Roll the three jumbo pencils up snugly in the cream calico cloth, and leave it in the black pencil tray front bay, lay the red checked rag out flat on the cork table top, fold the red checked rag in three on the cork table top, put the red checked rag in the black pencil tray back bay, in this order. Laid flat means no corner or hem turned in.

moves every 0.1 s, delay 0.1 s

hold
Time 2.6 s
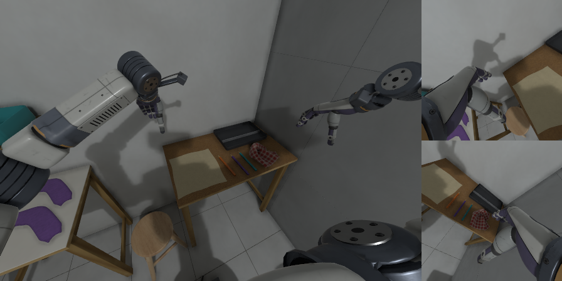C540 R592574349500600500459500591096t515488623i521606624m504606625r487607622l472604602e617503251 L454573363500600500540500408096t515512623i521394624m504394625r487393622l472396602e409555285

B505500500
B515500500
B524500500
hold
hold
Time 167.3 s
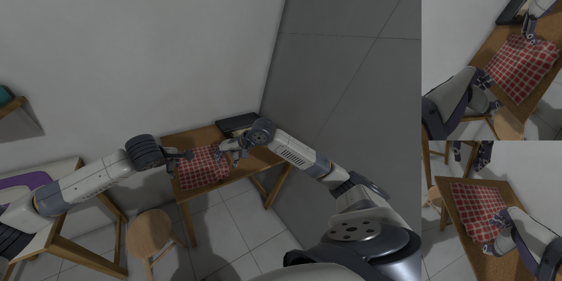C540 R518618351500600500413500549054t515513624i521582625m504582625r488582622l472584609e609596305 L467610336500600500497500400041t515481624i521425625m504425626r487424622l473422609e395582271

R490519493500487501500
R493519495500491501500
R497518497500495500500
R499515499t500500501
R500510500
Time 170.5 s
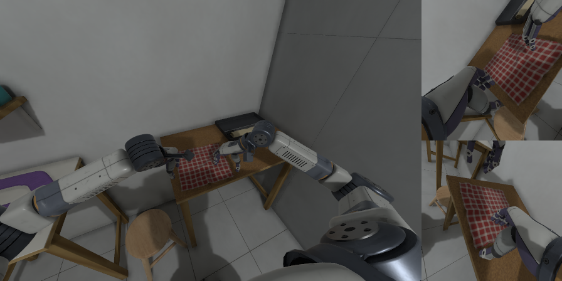C540 R520619351500600500411500545081t515499624i521595625m504594626r488595622l472595607e610597304 L467610336500600500497500400041t515481624i521425625m504425626r487424622l473422609e395582271

R510490515500520499500
R510490515500520499500
R510491514500519500500
R509493512500515500500
R506495509500512500500
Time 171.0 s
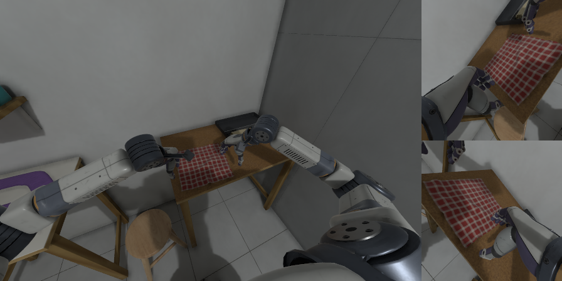C540 R525614358500600500431500573081t515499624i521595625m504595626r488595622l473593608e610595305 L467610336500600500497500400041t515481624i521425625m504425626r487424622l473422609e395582271

R503497505
hold
hold
hold
R496504500500502500500t500512500i500487500m500489500r500488500l499487501 L502505504500498500500t500502500i500498500m500498500r500498500l500498500
R492509501500504500500 L504511509500496500500e508501506
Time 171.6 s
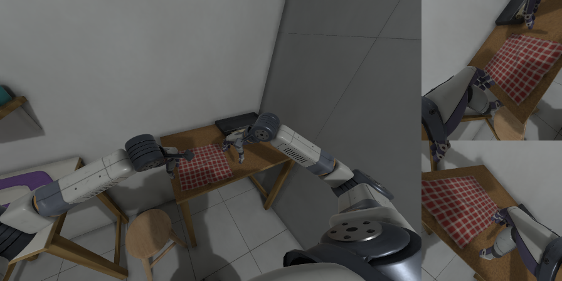C540 R526613360500600500437500578080t515499624i521594625m504595626r488595622l473592608e610595305 L467610336500600500498500400042t515481624i521425625m504425626r487424622l473422609e395582271

R487516502500507500500t500512500i500488500m500488500r500489500 L508521516499494500500t500502500r500498500
R484520503499509499500t500509500m500495500r500495500l500498500 L510525521500493501500
R483521502499509499500t500503500i500495500m500495500r500495500 L510526520500494500500
R486517502500507500500t500503500m500495500r500495500 L507521516500495500500
R492512501501504500500t500499500i500499500m500499500 L504514509
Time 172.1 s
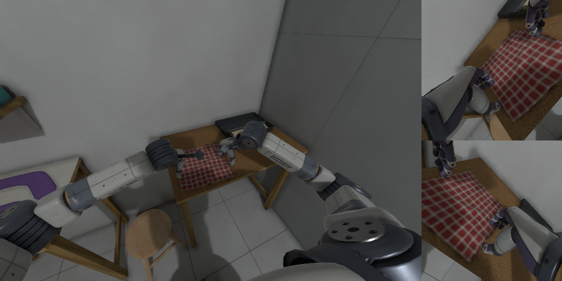C540 R519621360501600498448502585050t515514624i521578625m504580626r488580622l472580609e602601307 L471621345500600499508499400045t515483624i521423625m504423626r487422622l473421609e402585275

R497507500500502500500t500501500i500499500m500499500 L502508503
R500505500m500499500 L501505500
R500504500 L500504500
R500504500 L500504500
R500504500t500501500 L500504500
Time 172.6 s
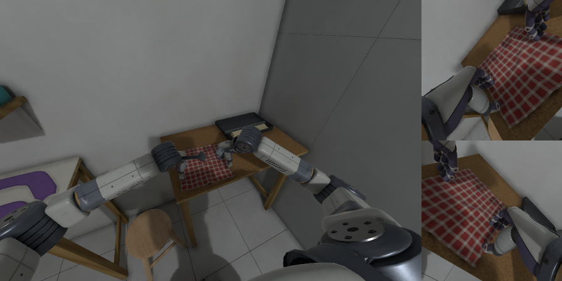C540 R518625361501600499450502587048t515515624i521577625m504578626r488578622l472580609e601604307 L472625346500600499509499400045t515483624i521423625m504423626r487422622l473421609e405587276

R500505500 L500504500
R500505500t500501500 L500504500
R500505500 L500505500
R500505500 L500505500
R500505500 L500506500
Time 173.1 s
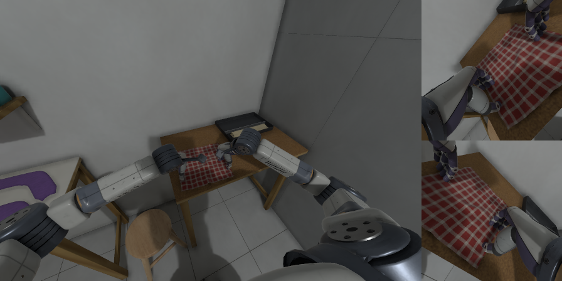C540 R518627361501600499450502587047t515516624i521577625m504578626r488578622l472580609e601605306 L472627346500600499509499400045t515483624i521423625m504423626r487422622l473421609e405589276

R500505500 L500506500
R500505500 L500505500500499500500
R501505500 L500505499
R501505500
hold
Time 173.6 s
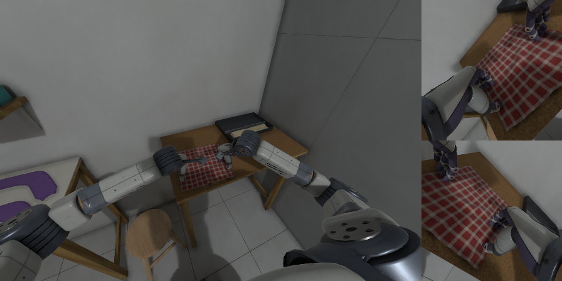C540 R518628361500600500450501587046t515516624i521577625m504577625r488578622l472580609e601605306 L472628347500600500510500400045t515483624i521423625m504423625r487422622l473421609e405590276

Lt500501500
Ri501501500 L500505500
Rt500501500
Rt500505500i500495500m500495500r500495500l500496500 Lt500495500i500505500m500505500r500505500l500504500
R500505500i500495500
Rt500505500i500495500r500495500l500496500 Li500505500m500505500r500505500l500504500
R500505500t500505500i500495500m500495500r500494500l500496500 Lt500495500i500505500m500505500r500505500l500504500
Rt500505500i500495500r500494500l500496500 Lr500505500l500505500
Rt500505500i500495500m500495500r500494500l500496500 Lt501495500i500505500m500504500r500505500
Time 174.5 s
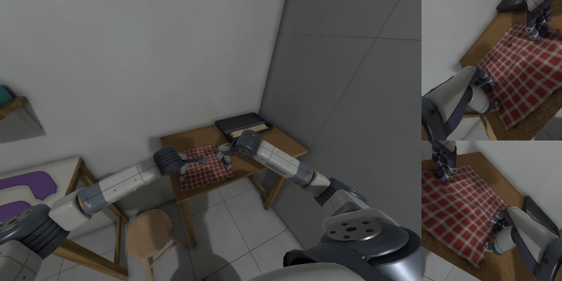C540 R518628361500600499450501587038t515519625i521572625m504572625r488571622l472575610e601605306 L472628347500600500510500400037t514481624i521429625m504428625r487428622l472425609e405590276

Rt500506500i500495500m500496500r500494500l500495500 Lt501495500i500505500m500504500r500505500l500505500
Ri500495500m500496500r500494500l500495500 Lt501495500i500505500m500504500r500505500l500505500
Rt501507499i500495500m500496500r500494500l500494500 Lt501494500i500505500m500504500r500505500l500505500
Rt501507499i500495500m500496500r500494500l500494500 Lt501494500i500505500m500504500r500505500l500505500
Rt501507500i500495500m500496500r500494500l501494500 Lt500493500i500505500m500504500r500505500l500505500
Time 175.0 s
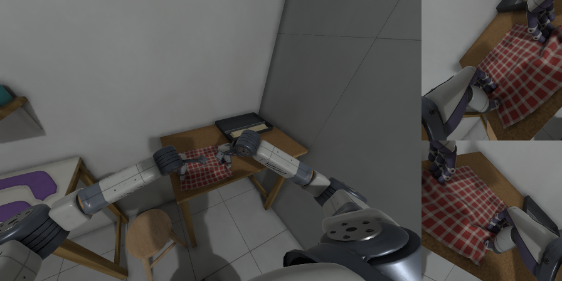C540 R518628361500600499450501587027t514523625i521564625m504565625r488561622l472567610e601605306 L472628347500600499510499400027t515477625i521436625m504435625r487437622l472433609e405590276

Ri500495500m500496500r500494500l501494500 Lt500493499i500505500m500504500r500505500l500506500
Rt500504500i500495500m500496500r500494500l500494500 Lt500492499i500505500m500504500r500505500l500506500
Rt500506500i500495500m500495500r500494500l500494500 Lt501493500i500506500m500504501r500505500l500506500
Rt500506500i500494500m500495500r500494499l500494500 Lt501495500i500506500m500504500r500505500l500506500
Rt500506500i500494500m500495500r500495499l500494500 Lt500495500i500506500m500505500r500506500l500506500
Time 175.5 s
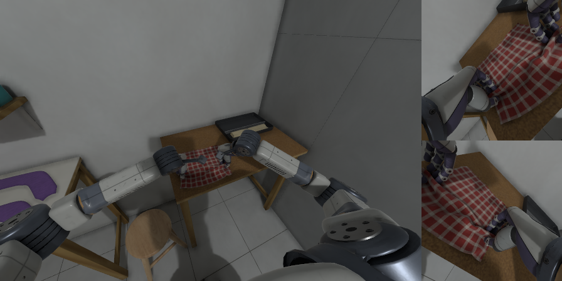C540 R518628361500600499450501587013t515530625i521557626m504559625r488552622l472557610e601605306 L472628347500600500510500400012t515469624i521443626m504441625r487444622l472442609e405590276

Rt500507499i500494499m500495500l500494500 Lt500494500i500507499m500505500r500506500l501506500
Rt500507499i500494499m500495500l500495499 Lt500494500i500507499m500505500r500506500l501505500
Rt500507500i500495499m500495500 Lt500493500m500505500
Rt500501500i500496499m500495500 Lt501499500i500504499m500505500
Rm500494500 Lt501499499m500506499
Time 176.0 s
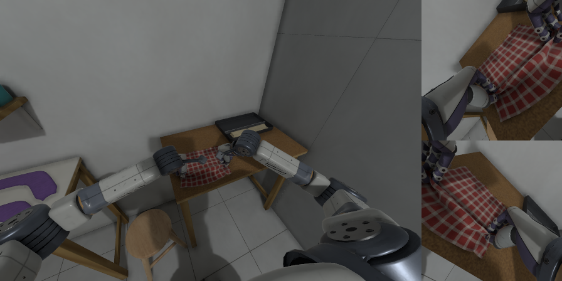C540 R518628361500600499450501587001t515536625i521551626m504552626r488547621l472549609e601605306 L472628347500600500510500400001t514465625i522450625m504448626r487453622l473450610e405590276

Rt501511497i499494498m500497498 Lt501489497i499506498m500503498
Rt501518495i499492497m500497498 Lt502481495i498509497m500503498
Rt502523492i498489496m501496497 Lt502476492i498511495m500504497
hold
Rt502522492 Li499513495m501505497
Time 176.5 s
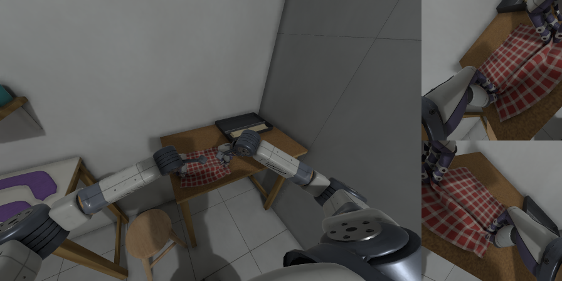C540 R518628361500600499450501587000t515537625i521550625m504550625r488547621l472549609e601605306 L472628347500600500510500400000t514463625i521450626m504449626r487453622l473451610e405590276

hold
hold
hold
R501503502 L499503502
R500500503 L498500503
R499496504 L498496504
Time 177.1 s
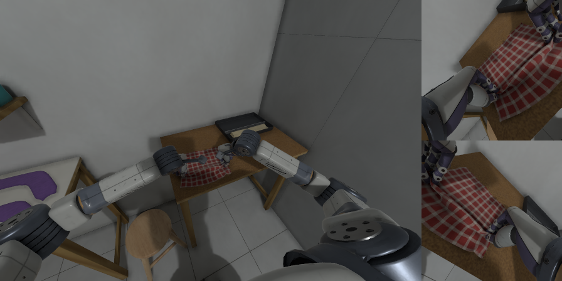C540 R518628361500600499450501587000t514537625i520550625m505550625r488547621l472549609e601605306 L472628347500600500510500400000t515463625i523451625m504449625r487453622l473451610e405589276

R499492505 L497492504
R499491504 L498491503
R499492503 L499492503e498492502
hold
hold
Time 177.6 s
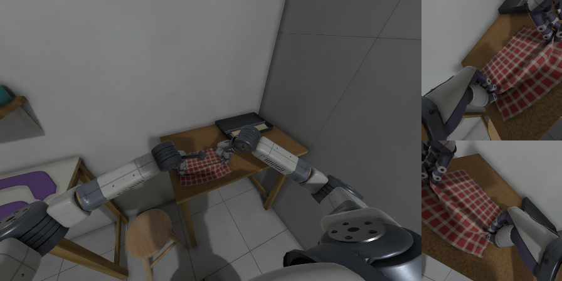C540 R517625362501600499450502587000t514537625i520550625m505549625r488547621l472549609e599605308 L471625348500600499510499401000t515463625i523450625m504450625r487453622l473451610e405587276

hold
R500500500
hold
R500498502 L499498502
R500495506 L497495505
R499490512 L495490510
R498485518 L492484516
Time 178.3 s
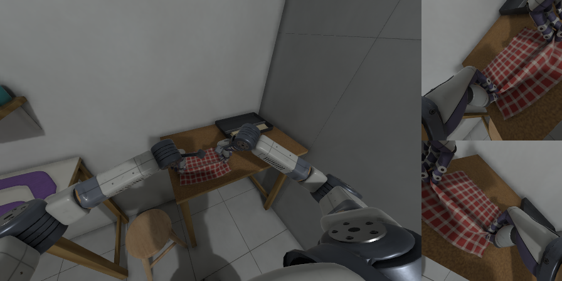C540 R517624363501600499450502587000t514537625i520550625m505549625r488547621l472549609e599604309 L471624349500600499510499401000t515463625i523450625m504450625r487453622l473451610e405586277

R497483523 L490482521
R496483527 L489483525
R495489529 L489489528
R494497530 L490497529
R494507528 L490507527
